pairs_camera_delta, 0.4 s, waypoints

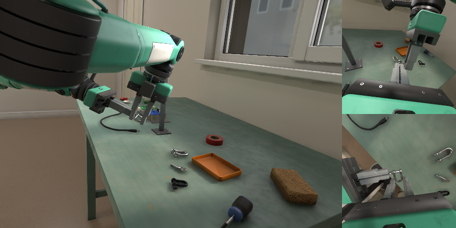R -94 11 634, -40 87 28, 91 41 -1, 23. L -122 -6 664, 90 45 1, -11 22 -97, 2. Camera 301, 8 -96 -26

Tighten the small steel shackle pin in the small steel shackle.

R: position x=+0 y=+1 z=-1 rotation rx=+0.0 ry=-0.2 rz=+0.0 grip=-23 | L: position x=+1 y=-1 z=+1 rotation rx=+4.9 ry=+2.1 rz=+0.0 grip=-2
